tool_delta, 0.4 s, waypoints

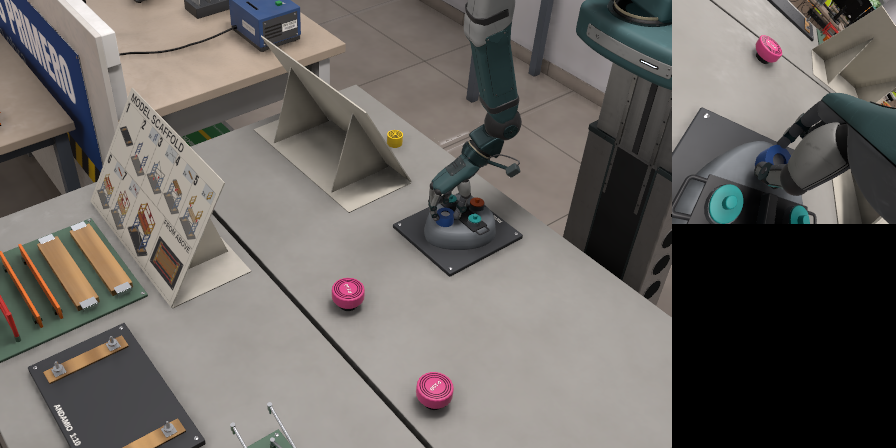R 247 1186 1397, 0 100 0, -95 0 -30, 16, tips 25 26 123, 16 70 125, 6 45 70. Base. Camera 1269, 0 66 75, 100 0 0

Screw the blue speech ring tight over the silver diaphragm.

R497498500501500500510t479493500i511503499m500500499 B500500500
